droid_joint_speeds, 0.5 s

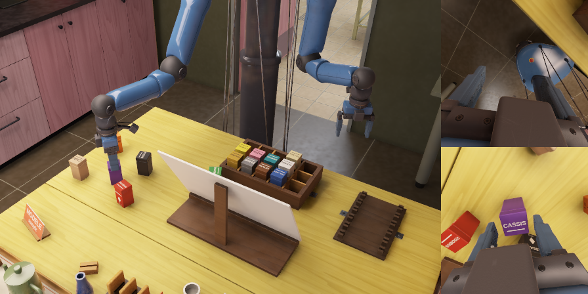R joints 36 23 72 0 -96 33, 484 -504 91, 0 1 -100, -93 -37 0, 62. L joints 29 -15 125 0 -110 -30, 300 340 127, 0 0 -100, 0 -100 0, 94. Torso joints 824. Base. Camera 1692 -43 1074, -80 -6 -60, -7 100 0

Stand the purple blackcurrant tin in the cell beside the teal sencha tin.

[0.00, 0.00, -0.10, 0.00, 0.09, 0.00, 0.34, 0.00, 0.00, 0.00, 0.00, 0.00, 0.00, 0.00, 0.000, 0.000, 0.000, 0.000]
